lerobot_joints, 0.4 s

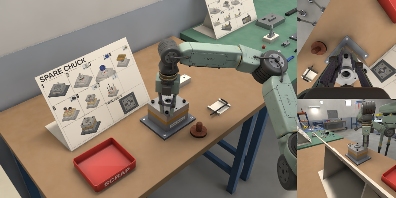R joints 40 115 -77 93 -64 100 107, 708 98 116, 0 0 -100, 75 66 0, 24. Torso joints 565. Base. Camera 81 730 880, 59 -51 -63, -66 -75 -1
{"j1.pos": 40.4, "j2.pos": 115.2, "j3.pos": -77.4, "j4.pos": 93.1, "j5.pos": -63.7, "j6.pos": 100.0, "j7.pos": 106.7, "grip.pos": 20, "t1.pos": 565.1, "forward.pos": 0.0, "left.pos": 0.0, "turn_left.pos": 0.0}

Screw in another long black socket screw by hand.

{"j1.pos": 38.6, "j2.pos": 111.9, "j3.pos": -73.0, "j4.pos": 91.3, "j5.pos": -66.8, "j6.pos": 105.3, "j7.pos": 70.5, "grip.pos": 20, "t1.pos": 565.1, "forward.pos": 0.1, "left.pos": -0.1, "turn_left.pos": 0.0}
